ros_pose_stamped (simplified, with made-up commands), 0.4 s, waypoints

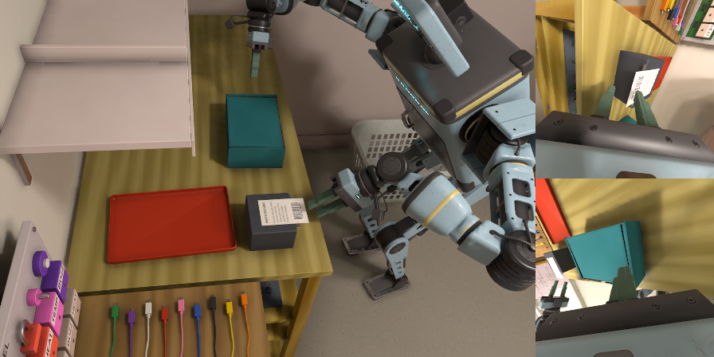R 556 -265 139, 21 46 -86, -17 -85 -50, 0. L 550 218 82, 75 -16 -64, 63 -13 77, 35. Base. Camera 960 790 936, -28 -60 -74, -94 33 9
right_pose: {position: {x: 0.5556, y: -0.2647, z: 0.1389}, orientation: {x: -0.959, y: 0.109, z: -0.080, w: 0.250}}
right_gripper: {position: 0.0000}
left_pose: {position: {x: 0.5498, y: 0.2184, z: 0.0820}, orientation: {x: 0.703, y: 0.571, z: 0.265, w: 0.331}}
left_gripper: {position: 0.0345}
base: {forward: 0.0000, left: 0.0000, turn_left: 0.000}

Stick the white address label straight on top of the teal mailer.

right_pose: {position: {x: 0.5556, y: -0.2644, z: 0.1389}, orientation: {x: -0.959, y: 0.109, z: -0.080, w: 0.249}}
right_gripper: {position: 0.0001}
left_pose: {position: {x: 0.5816, y: 0.2127, z: 0.0802}, orientation: {x: 0.701, y: 0.574, z: 0.267, w: 0.330}}
base: {forward: 0.0001, left: 0.0000, turn_left: 0.000}
